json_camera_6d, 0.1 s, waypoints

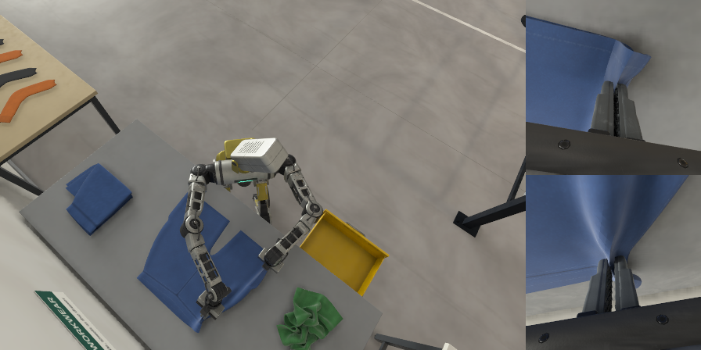R -259 620 1223, -38 73 56, 78 58 -22, 6. L 27 425 1320, -8 44 89, 78 59 -22, 2. Base. Camera 2217, 6 -42 -91
{"right": {"position": [-0.259, 0.620, 1.223], "rotation": [0.488, -0.355, 0.797, 0.784, 0.580, -0.221], "gripper": 0.006}, "left": {"position": [0.027, 0.425, 1.320], "rotation": [0.621, -0.677, 0.395, 0.779, 0.587, -0.219], "gripper": 0.002}, "base": [0.000, 0.000, 0.000]}

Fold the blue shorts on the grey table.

{"right": {"position": [-0.274, 0.594, 1.201], "rotation": [0.491, -0.376, 0.786, 0.788, 0.577, -0.216], "gripper": 0.004}, "left": {"position": [0.004, 0.385, 1.283], "rotation": [0.616, -0.653, 0.440, 0.779, 0.586, -0.222], "gripper": 0.003}, "base": [0.000, 0.000, 0.001]}
